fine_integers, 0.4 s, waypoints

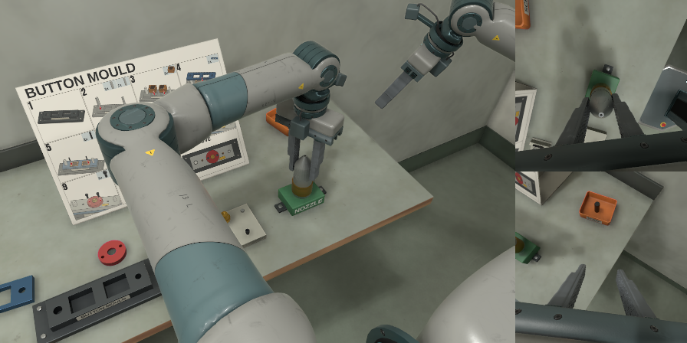R 648 -320 179, 37 19 -91, 45 -89 0, 59. L 582 -57 107, 0 0 -100, -88 -48 0, 41. Base. Camera 52 300 761, 63 -29 -72, -43 -90 -1
64814,-31961,17860,-28912,-6825,-6361,5874,58202,-5662,10748,-27001,16037,76,4140,0,0,0

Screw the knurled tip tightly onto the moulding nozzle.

64806,-31946,17903,-28907,-6821,-6362,5874,58134,-5745,10767,-26132,17616,8,69,3,-12,0
